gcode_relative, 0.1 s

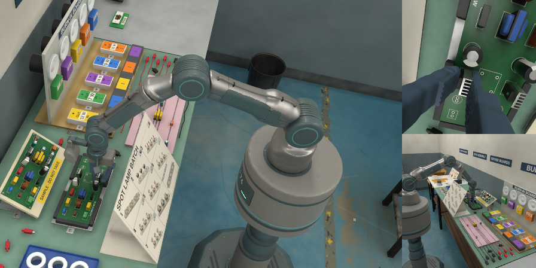R 675 -128 39, 0 -1 -100, 93 -37 1, 15. Base. Camera 771 1005 1523, -25 -64 -73, -96 22 15

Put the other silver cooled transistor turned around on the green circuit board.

G91 G1 X0.5 Y0.7 Z-0.3 A0.0 B0.0 C0.0 S25.0
